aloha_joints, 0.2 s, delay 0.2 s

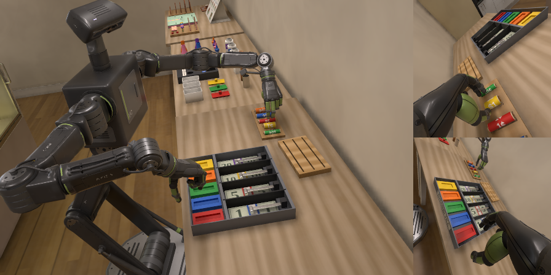R joints 92 97 -88 122 109 -60 -31, 353 -343 182, 1 0 -100, 63 78 0, 59, tips 15 10 124, 24 84 125, 7 84 126, -10 40 66, -21 39 59. L joints 71 42 -69 56 109 -75 -71, 576 277 81, -1 -1 -100, -23 97 0, 37, tips 15 -21 124, 24 -73 125, 6 -73 125, -10 -40 66, -21 -39 60. Torso joints 453. Base. Camera 598 -1096 847, -19 83 -53, 98 14 -12
[1.242, 0.741, -1.198, 0.971, 1.902, -1.315, -1.236, 0.38, 0.015, -0.021, 0.124, 0.024, -0.073, 0.125, 0.006, -0.073, 0.125, -0.010, -0.040, 0.066, -0.021, -0.039, 0.060, 1.604, 1.692, -1.541, 2.122, 1.908, -1.050, -0.540, 0.61, 0.015, 0.010, 0.124, 0.024, 0.084, 0.125, 0.007, 0.084, 0.126, -0.010, 0.040, 0.066, -0.021, 0.039, 0.059, 0.453, 0.000, 0.000, 0.000]

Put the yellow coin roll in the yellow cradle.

[1.230, 0.728, -1.197, 0.954, 1.899, -1.307, -1.251, 0.38, 0.015, -0.021, 0.124, 0.024, -0.072, 0.125, 0.006, -0.073, 0.125, -0.010, -0.040, 0.066, -0.021, -0.039, 0.059, 1.604, 1.692, -1.541, 2.122, 1.908, -1.050, -0.540, 0.61, 0.015, 0.010, 0.124, 0.024, 0.084, 0.125, 0.007, 0.083, 0.126, -0.010, 0.041, 0.066, -0.021, 0.039, 0.059, 0.453, 0.000, 0.000, 0.000]
